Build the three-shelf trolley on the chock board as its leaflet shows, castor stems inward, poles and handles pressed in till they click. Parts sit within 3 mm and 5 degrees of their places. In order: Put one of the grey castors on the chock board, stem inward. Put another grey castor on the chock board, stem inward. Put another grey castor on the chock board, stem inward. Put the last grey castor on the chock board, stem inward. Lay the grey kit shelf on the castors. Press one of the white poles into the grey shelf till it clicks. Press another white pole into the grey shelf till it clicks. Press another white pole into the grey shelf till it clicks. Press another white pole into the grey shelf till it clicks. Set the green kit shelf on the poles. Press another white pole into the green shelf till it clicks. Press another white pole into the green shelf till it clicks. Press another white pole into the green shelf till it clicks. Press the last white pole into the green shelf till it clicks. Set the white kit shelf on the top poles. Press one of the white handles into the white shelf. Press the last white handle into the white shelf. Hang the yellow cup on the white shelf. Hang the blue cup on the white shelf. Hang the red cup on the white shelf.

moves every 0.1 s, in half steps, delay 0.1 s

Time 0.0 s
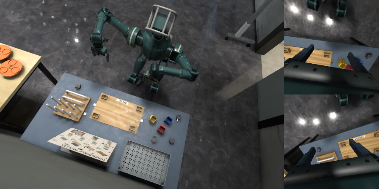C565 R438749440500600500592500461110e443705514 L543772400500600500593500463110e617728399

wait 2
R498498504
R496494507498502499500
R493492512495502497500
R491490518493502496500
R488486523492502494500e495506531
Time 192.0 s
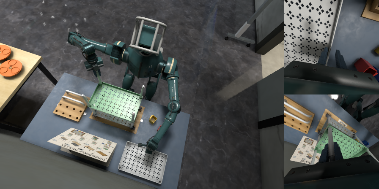C565 R443728385511597477589500546016e395710449 L545815272500600500529500596026e580738334

R499524497
R498502499
R499500497
hold
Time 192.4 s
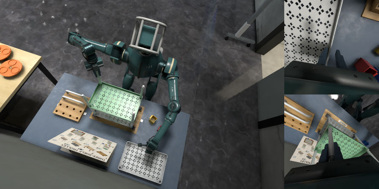C565 R443728385512597478589500547016e395710449 L545815272500600500529500596026e580738334

hold
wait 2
R500502500500500500520
hold
hold
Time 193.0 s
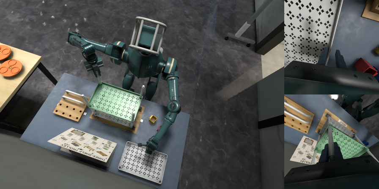C565 R443728385512597478589500546020e395711449 L545815272500600500529500596026e580738334

hold
hold
R500490500
R500472500
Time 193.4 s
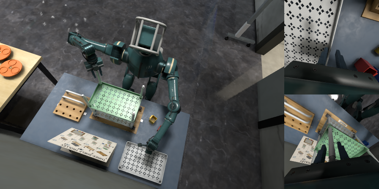C565 R443728385512597478589500546036e396710449 L545815272500600500529500596026e580738334

R500450500
R501432498
R497430496
R490440493
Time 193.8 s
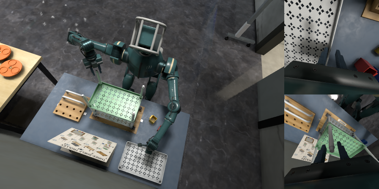C565 R443716384512597478589500546036e398704445 L545815272500600500529500596026e580738334

R475458487497498501500e509480496
R459474476495496502500
R446500474495494504500
R442528476499490506500
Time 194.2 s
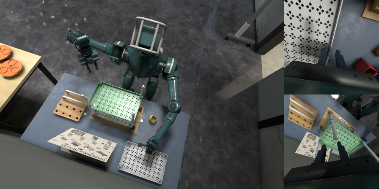C565 R436708381511596476588502548036e399702444 L545815272500600500529500596026e580738334

R441560482501486512500
R443588492503484515500
R448606500507482517500
R452612504507482517500
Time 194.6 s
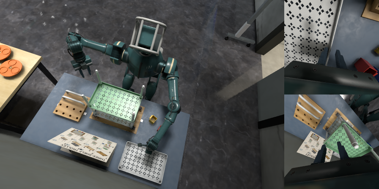C565 R424723378506598479581508558036e395713447 L545815272500600500529500596026e580738334

R455614508509482516500e489548533
R457614509512482516500
R457612509510482515500
R457614509510482515500
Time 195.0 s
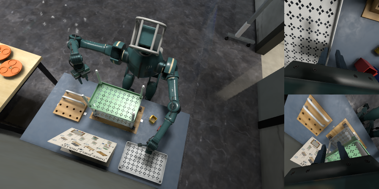C565 R414748379496599486571512569036e393723454 L545815272500600500529500596026e580738334

R456614511512482516500
R456612511513482514500
R456612511513484514500
R457612509511484513500
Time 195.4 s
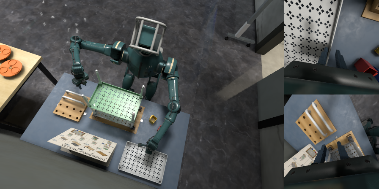C565 R404773382488599494560512579036e393730457 L545815272500600500529500596026e580738334

R461606509510484510500
R464598508510486510500
R469576506509490509500
R479552505503492506500e501500494
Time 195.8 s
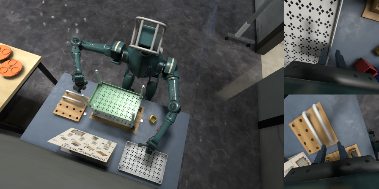C565 R396795384480598501549509587036e392732456 L545815272500600500529500596026e580738334

R490528502501496503500e502498496
R496510500e502496496
hold
R500498500500500500500
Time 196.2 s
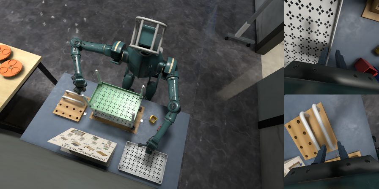C565 R394800384478598502547509588036e392732455 L545815272500600500529500596026e580738334

L500500500500500500515
L501512498
L499528497
L497544496
